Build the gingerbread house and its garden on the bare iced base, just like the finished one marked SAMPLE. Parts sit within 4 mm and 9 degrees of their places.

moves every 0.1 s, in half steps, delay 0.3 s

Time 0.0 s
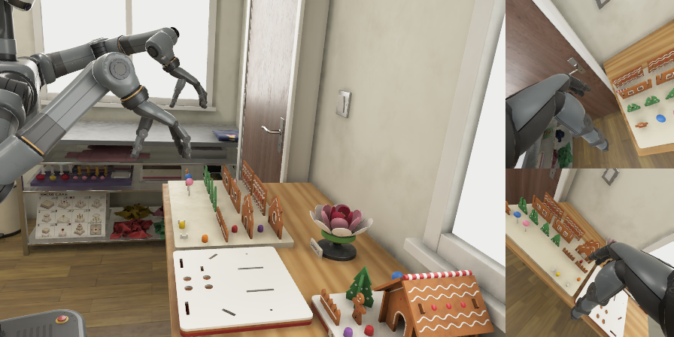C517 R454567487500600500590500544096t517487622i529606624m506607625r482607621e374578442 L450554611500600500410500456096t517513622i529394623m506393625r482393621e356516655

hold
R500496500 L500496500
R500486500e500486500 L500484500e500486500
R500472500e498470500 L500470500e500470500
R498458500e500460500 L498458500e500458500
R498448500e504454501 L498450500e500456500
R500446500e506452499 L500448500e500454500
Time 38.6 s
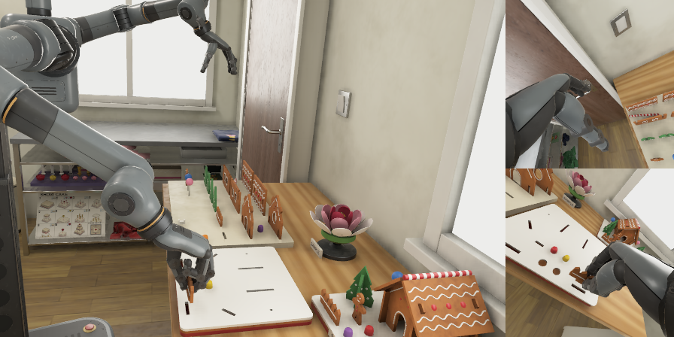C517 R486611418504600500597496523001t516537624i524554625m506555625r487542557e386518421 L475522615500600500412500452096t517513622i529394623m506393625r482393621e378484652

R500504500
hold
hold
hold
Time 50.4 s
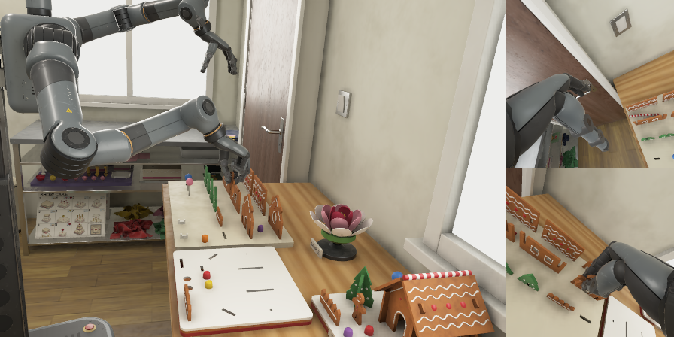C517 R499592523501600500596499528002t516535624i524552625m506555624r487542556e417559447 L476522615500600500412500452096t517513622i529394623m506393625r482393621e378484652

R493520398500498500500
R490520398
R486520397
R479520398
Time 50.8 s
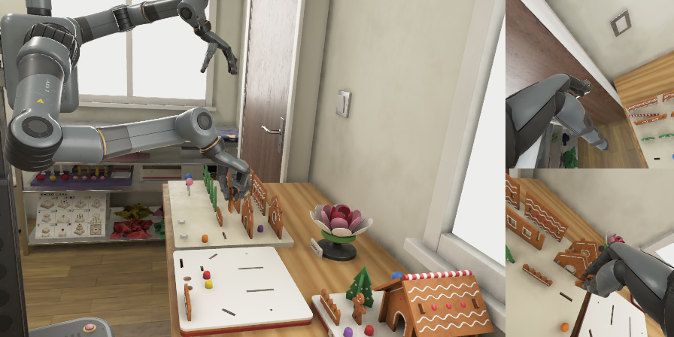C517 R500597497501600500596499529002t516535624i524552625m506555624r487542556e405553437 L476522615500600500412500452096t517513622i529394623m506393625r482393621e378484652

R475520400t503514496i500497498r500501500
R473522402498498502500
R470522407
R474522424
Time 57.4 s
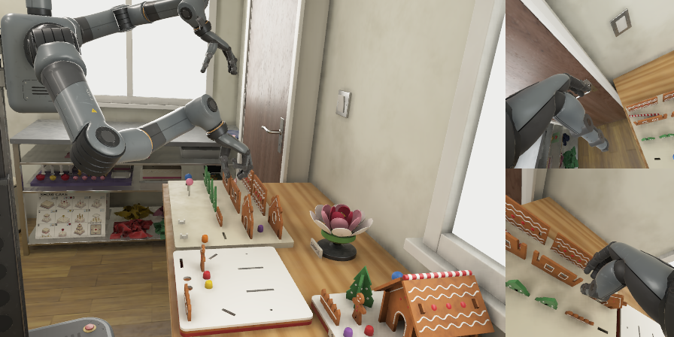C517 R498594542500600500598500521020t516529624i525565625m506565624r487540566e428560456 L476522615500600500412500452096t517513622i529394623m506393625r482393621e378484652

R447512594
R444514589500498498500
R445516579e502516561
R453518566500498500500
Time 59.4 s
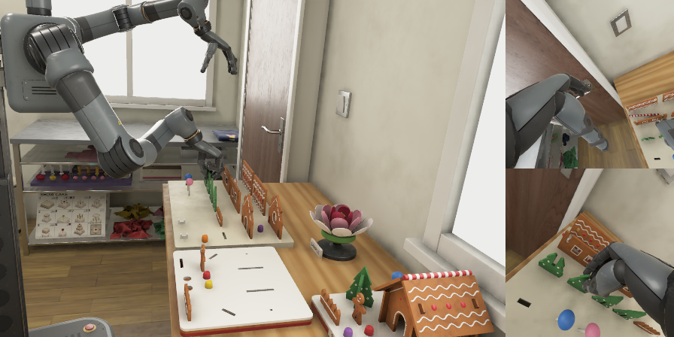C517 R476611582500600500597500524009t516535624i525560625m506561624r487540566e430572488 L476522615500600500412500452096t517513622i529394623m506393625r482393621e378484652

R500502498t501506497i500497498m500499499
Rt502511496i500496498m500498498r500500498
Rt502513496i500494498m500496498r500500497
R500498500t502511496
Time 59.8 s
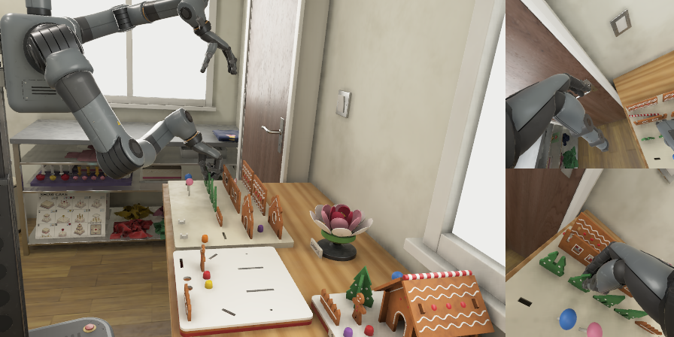C517 R476612582500600500597500524002t516537625i524556626m506557625r487540566e430572488 L475522615500600500412500452096t517513622i529394623m506393625r482393621e378484652

R500490500r500500497
R500478500r500500497
R500462500500498500500e514490500
R503448496500496500500t501510497r500500497
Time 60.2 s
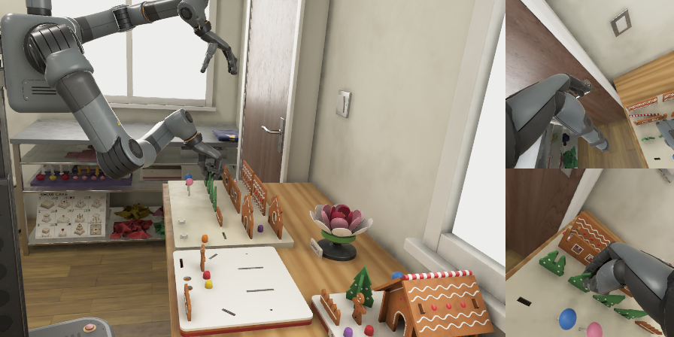C517 R476612582500600500597500524001t516539623i524557625m506557624r487540563e430572487 L476522615500600500412500452096t517513622i529394623m506393625r482393621e378484652

R510430483500494500500
R517416466500490500500
R530422445500488500500r500501498
R538438428500486500500
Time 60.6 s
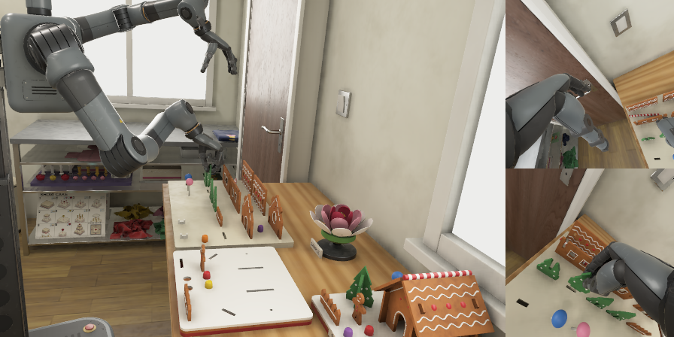C517 R476603581500600501597500526001t516539623i524556625m506557624r487540560e432570487 L476522616500600500412500452096t517513622i529394623m506393625r482393621e378484652

R544458415500486500500e505468420
R545476407500484500500r500501499
R543492403500484500500
R541500403500486500500
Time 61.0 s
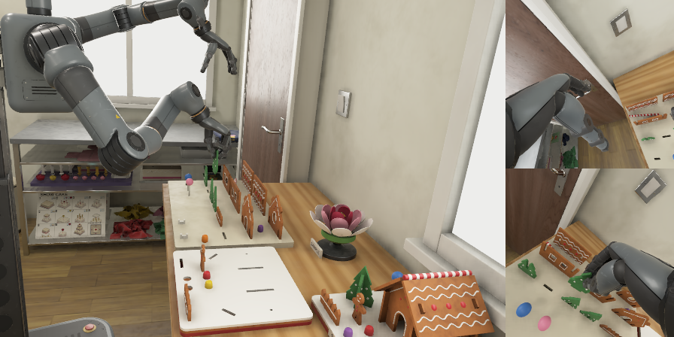C517 R483587568501600501594499535001t516539623i524556625m506557624r487541558e435566477 L475522616500600500412500452096t517513622i529394623m506393625r482393621e378484652

R540504400498486500500
R538508400498486498500
R536510400500486498500
R534508400500486500500
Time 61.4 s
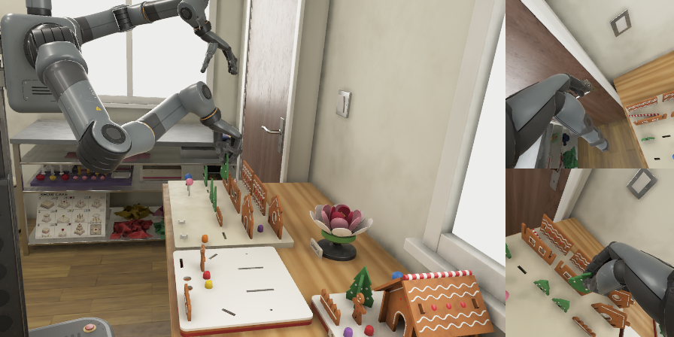C517 R492585547501600501589499546001t516539623i524556625m506557624r487542557e431558458 L476522615500600500412500452096t517513622i529394623m506393625r482393621e378484652

R532508399500486500500
R530510397500486500500
R526510397500486500500
R522508396500486500500
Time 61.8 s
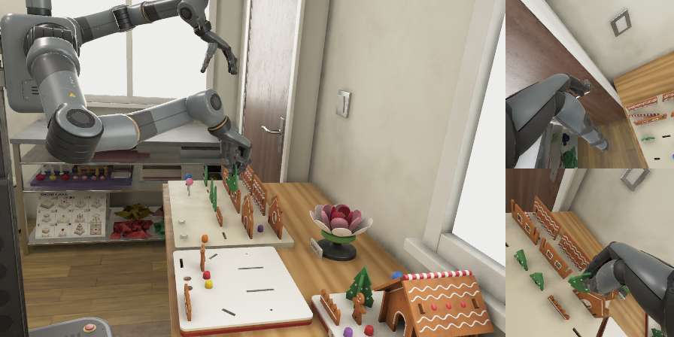C517 R499587527501600501584498554001t516539623i524556625m506557624r487542557e423549442 L476522615500600500412500452096t517513622i529394623m506393625r482393621e378484652

R520508396500486500500
R518508395500486500500
R516508395498486500500
R512508395498486500500
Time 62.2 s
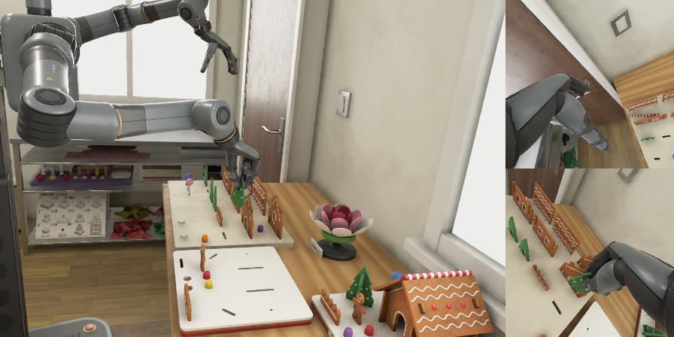C517 R505589501501600502577498564001t516539623i524556625m506557624r487542557e415540433 L476522615500600500412500452096t517513622i529394623m506393625r482393621e378484652

R510508394500486500500
R508510394500484500500
R506510394500484498500
R502510393500484500500
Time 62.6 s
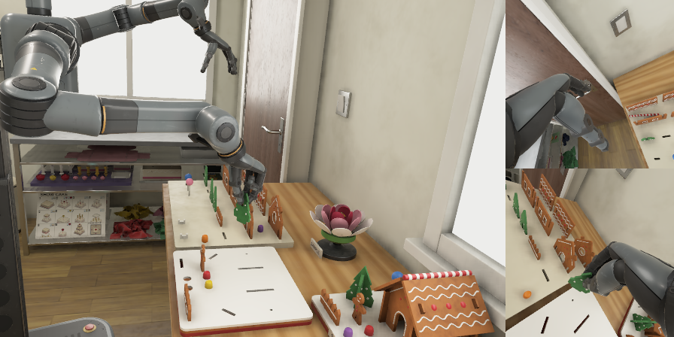C517 R508590481502600502570498571001t516539623i524556625m506557624r487542557e409534429 L476522615500600500412500452096t517513622i529394623m506393625r482393621e378484652

R500508395498484500500
R498508395498486500500
R494512394498486500500
R494514396500486500500
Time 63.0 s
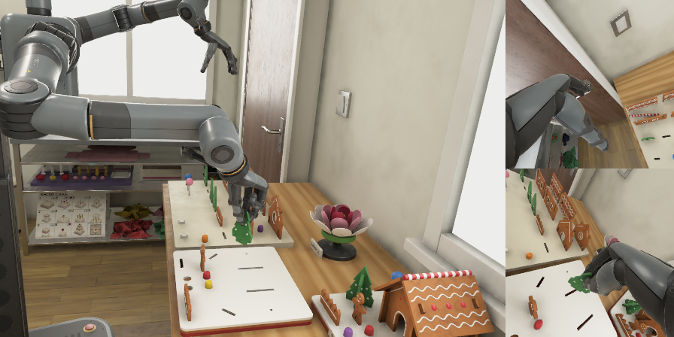C517 R509593454502600503560496580001t516539623i524556625m506557624r487542557e407536428 L476522615500600500412500452096t517513622i529394623m506393625r482393621e378484652

R492520396500486500500
R491526400498486500500
R491532420498490500500
R493534445498494500500
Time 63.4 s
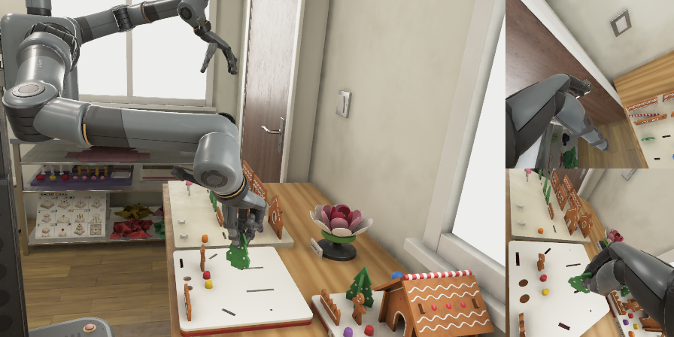C517 R507595432502600504552496585001t516539623i524556625m506557624r487542557e411537430 L475522615500600500412500452096t517513622i529394623m506393625r482393621e378484652

R496530471
R499522492
R500516500
R500510500
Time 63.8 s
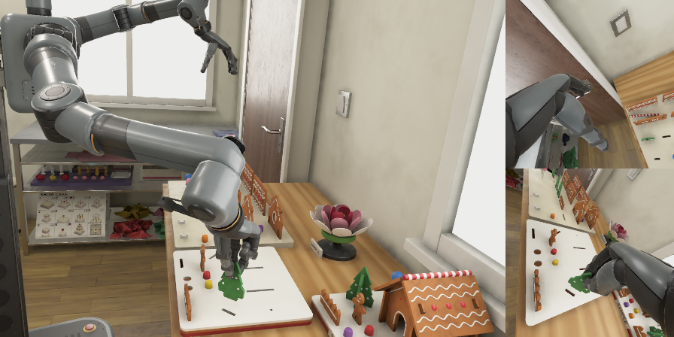C517 R505602417502600504546495589001t516539623i524556625m506557624r487542557e422537435 L476522615500600500412500452096t517513622i529394623m506393625r482393621e378484652

R498506500
hold
R500500500
hold
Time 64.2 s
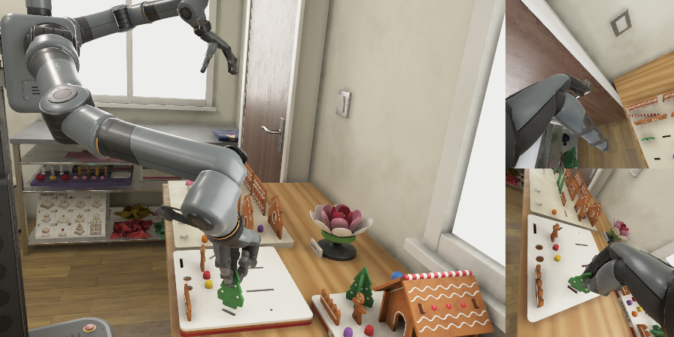C517 R505606416502600503546496589001t516539623i524556625m506557624r487542557e424538437 L475522615500600500412500452096t517513622i529394623m506393625r482393621e378484652

Rt502510497i499493497m500496498r500501499
hold
hold
R498502498502502500500
R498504498504506499500
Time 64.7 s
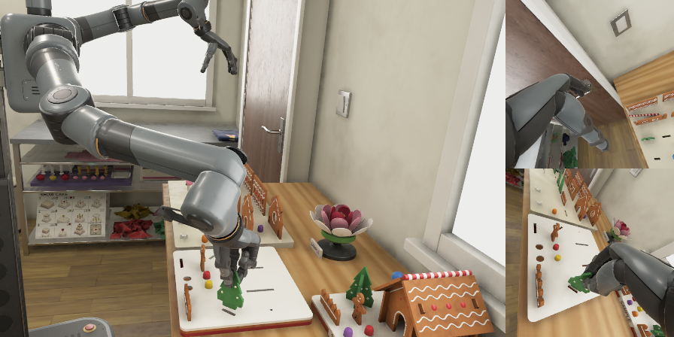C517 R505606416502600503546496589001t516539623i524556625m506556624r486543556e424538437 L476522615500600500412500452096t517513622i529394623m506393625r482393621e378484652

R498508498504508499500
R498508500504506499500
R498508500502504498500
R500508500
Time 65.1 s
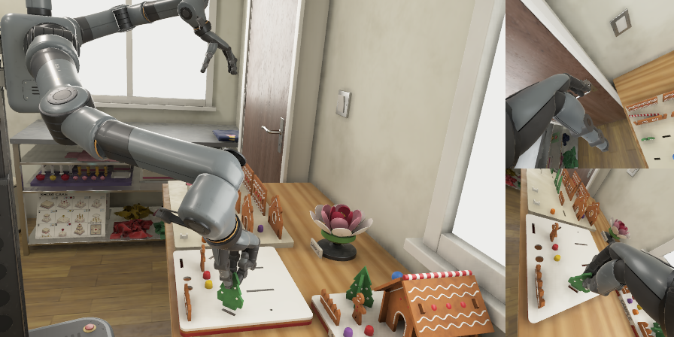C517 R505607416503600505548495588001t516539624i524556624m506556624r486543556e424539437 L476522615500600500412500452096t517513622i529394623m506393625r482393621e378484652

R500508500
R500508500
R500508500
R500500500
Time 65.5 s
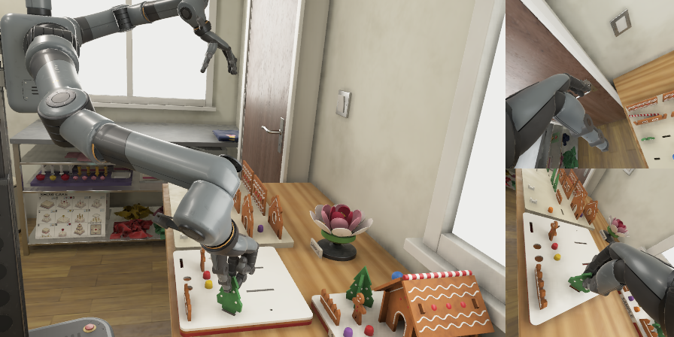C517 R504609416504600506550493586001t516539624i524556624m506556624r486543556e423540437 L475522615500600500412500452096t517513622i529394623m506393625r482393621e378484652

hold
hold
hold
hold
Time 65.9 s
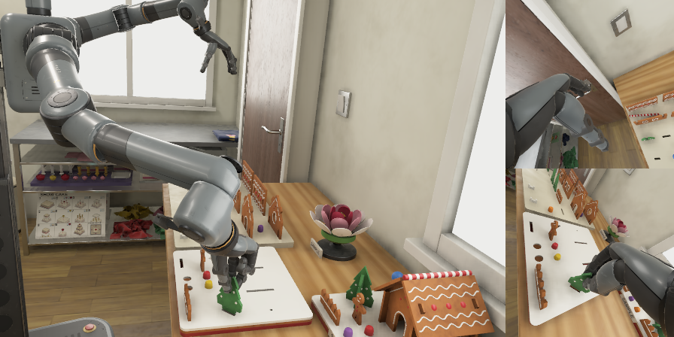C517 R504609416504600506550493586001t516539624i524556624m506556624r486543556e424540438 L475522616500600500412500452096t517513622i529394623m506393625r482393621e378484652

hold
hold
R500498500
R498496500
R498496500498500500500
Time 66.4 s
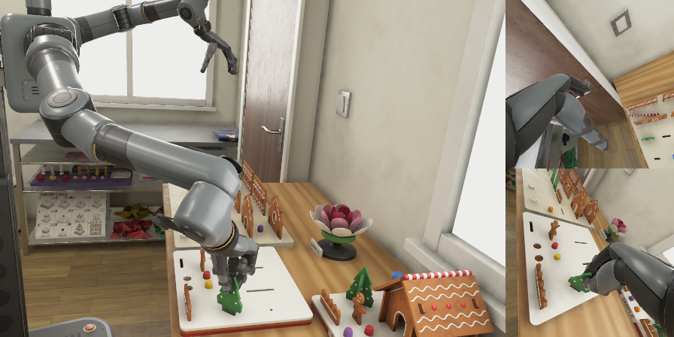C517 R504609416504600506550493586001t516539624i524556624m506556624r486543556e424540438 L475522616500600500412500452096t517513622i529394623m506393625r482393621e378484652

R498496502494500499500
R498498502494500499500
hold
R500502502
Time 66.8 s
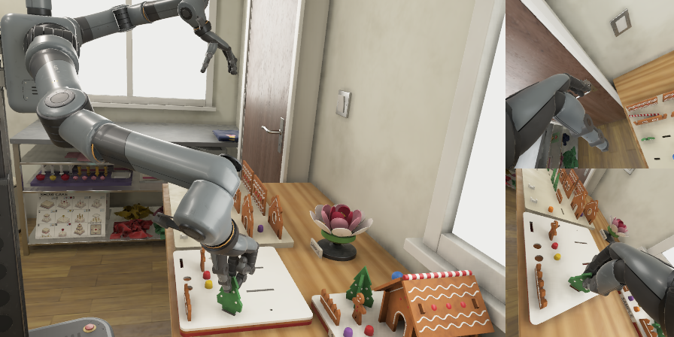C517 R504609416504600505550494586001t516539624i524556624m506556624r486543556e423540437 L476522615500600500412500452096t517513622i529394623m506393625r482393621e378484652

R500506500
R500508500
R500508500
R500508500
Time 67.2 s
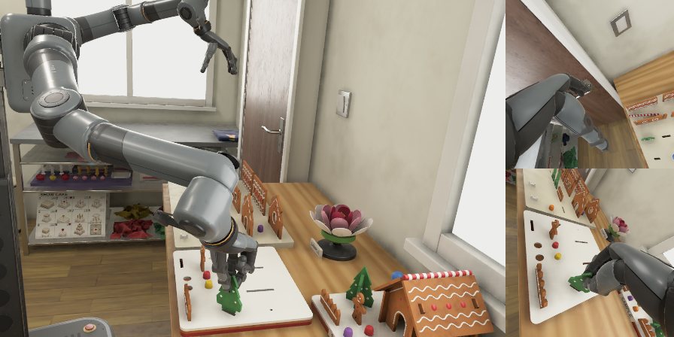C517 R504609416504600503550495586001t516539624i524556624m506556624r486543556e421540436 L475522615500600500412500452096t517513622i529394623m506393625r482393621e378484652

R500508502
R500506502
R500506500
R500506500
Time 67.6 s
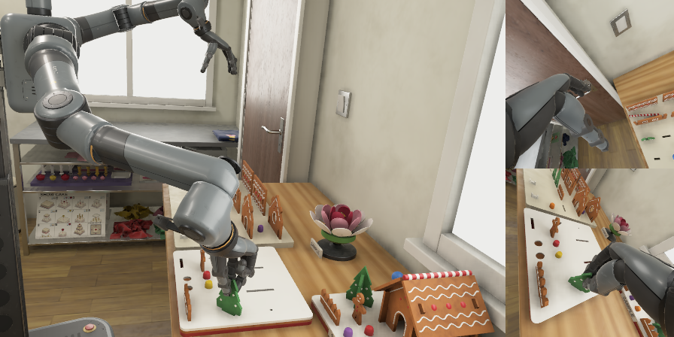C517 R504610416504600503550495586001t516539624i524556624m506556624r486543556e422541437 L476522615500600500412500452096t517513622i529394623m506393625r482393621e378484652

hold
hold
R498500500t501507498i500496499m500497499
Rt500502500i500499500m500499500
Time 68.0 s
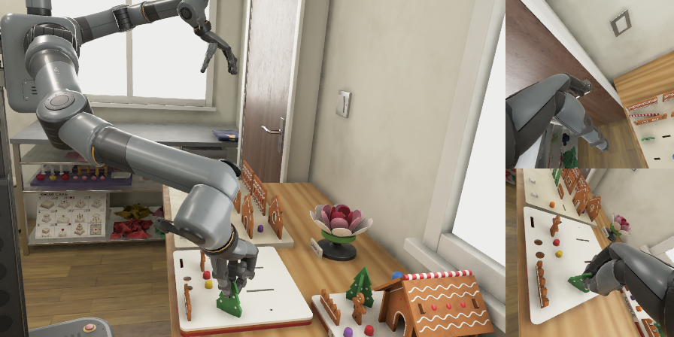C517 R504612416504600503550495586001t516539624i524556624m506556624r486543556e422541437 L475522615500600500412500452096t517513622i529394623m506393625r482393621e378484652

R500498498t500499500i500501500m500501500
R500498500t500499500i500501500m500501500
Rt500498500i500502500m500502500
Rt500498500i500502500m500503500
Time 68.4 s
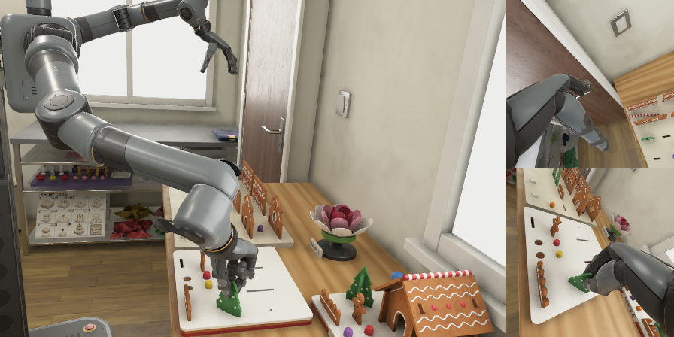C517 R504611416504600503550495586002t516538624i524557625m506557624r486543556e422541437 L476522615500600500412500452096t517513622i529394623m506393625r482393621e378484652

Rt501493500i501506500m500506500r500499502
Rt501492500i501506500m500506500r500498506
Rr500498508
Rr500498506
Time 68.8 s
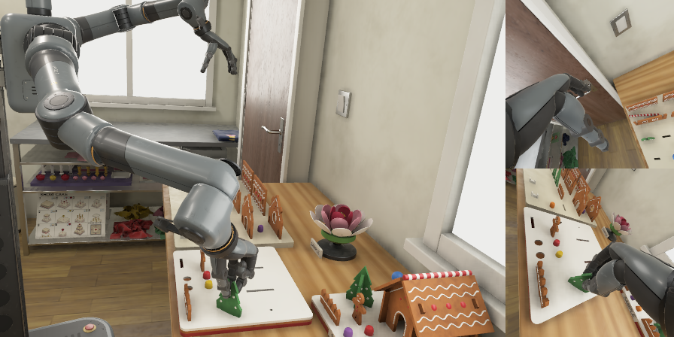C517 R504611416504600503550495586007t516536624i525559625m506559624r486543556e422541437 L476522615500600500412500452096t517513622i529394623m506393625r482393621e378484652

R500496500i500501500r500499505
R500486500r500500503
R500472502
R501452508500504500500
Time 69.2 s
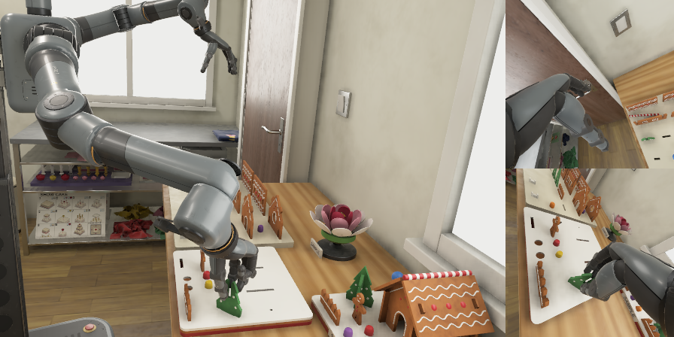C517 R504611416504600503550495586020t517528624i525564625m506565624r487540564e422541437 L476522615500600500412500452096t517513622i529394623m506393625r482393621e378484652

R505434521500508500500
R514428544500512500500
R521434567500514500500
R525448586500516502500e472482482
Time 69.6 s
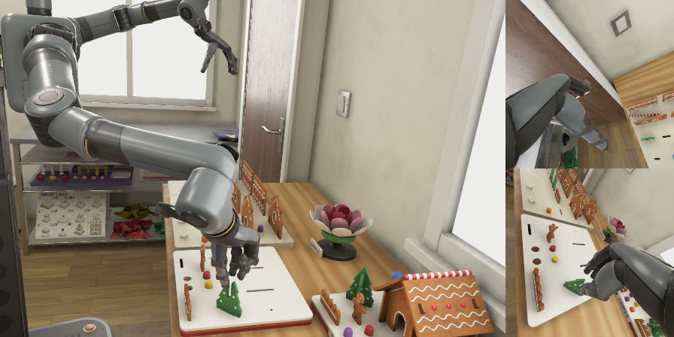C517 R505603417504600503552496585020t517528624i525565625m506565624r487540566e419539434 L476522615500600500412500452096t517513622i529394623m506393625r482393621e378484652

R525462596500518502500e482484487
R523474602502518500500e487490492
R518482603502516500500
R512490603500516500500
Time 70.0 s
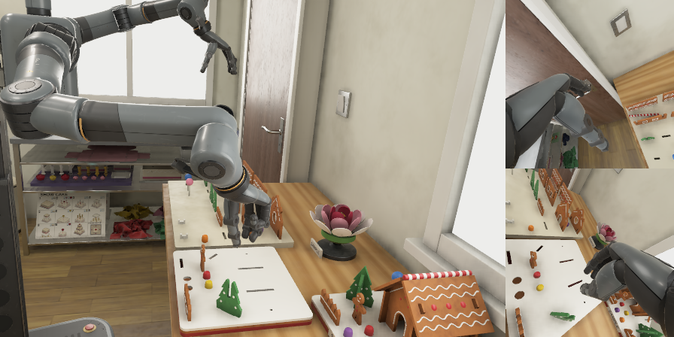C517 R510590432503600501561497579020t517528624i525565625m506565624r487540566e411536429 L475522615500600500412500452096t517513622i529394623m506393625r482393621e378484652

R510492604500518500500
R504498605502518500500
R500500607502518500500
R494504606502518500500
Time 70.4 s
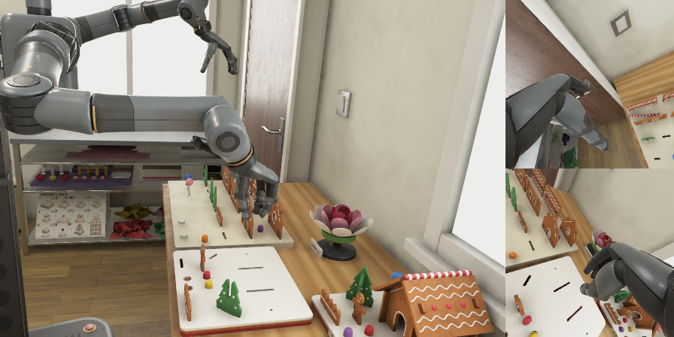C517 R514587455503600501571497570020t517528624i525565625m506565624r487540566e409533428 L476522615500600500412500452096t517513622i529394623m506393625r482393621e378484652

R488506605500518500500
R482508605500518500500
R478508604502518500500
R472510601502516500500
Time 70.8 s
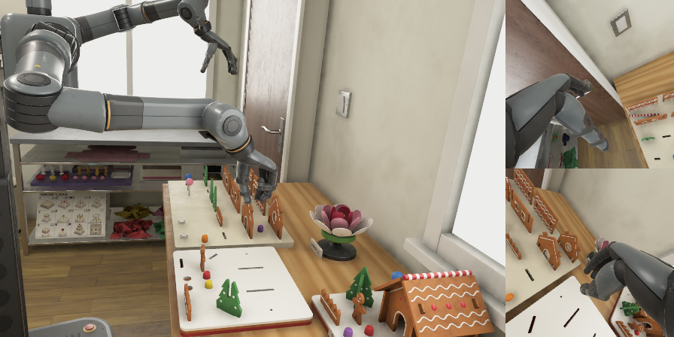C517 R514587478503600501580498560020t517528624i525565625m506565624r487540566e411533429 L476522615500600500412500452096t517513622i529394623m506393625r482393621e378484652

R469510599500516500500
R465512598500518500500
R459512597502518502500
R453514595502518502500
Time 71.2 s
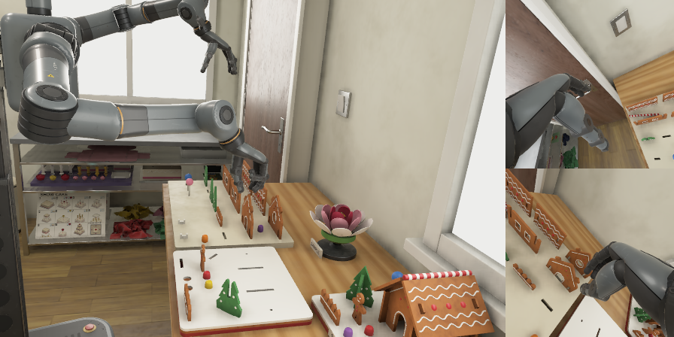C517 R509589501502600500587498550020t517528624i525565625m506565624r487540566e416538432 L476522615500600500412500452096t517513622i529394623m506393625r482393621e378484652

R452516590500518500500
R448518588500516500500e518548549
R444520585500516500500e517546553
R447522576500514502500
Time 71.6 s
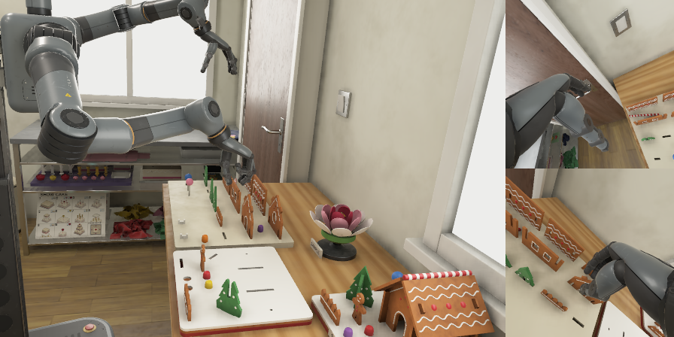C517 R501592520501600500592499539020t517528624i525565625m506565624r487540566e420549441 L476522615500600500412500452096t517513622i529394623m506393625r482393621e378484652

R453524562500510502500
R468526540500506500500
R483522520
R493512507
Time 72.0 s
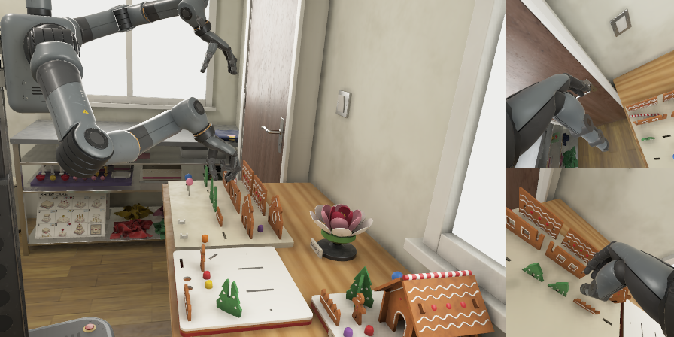C517 R490596538501600500596499527020t517528624i525565625m506565624r487540566e423560452 L476522616500600500412500452096t517513622i529394623m506393625r482393621e378484652

R498504502
hold
hold
hold
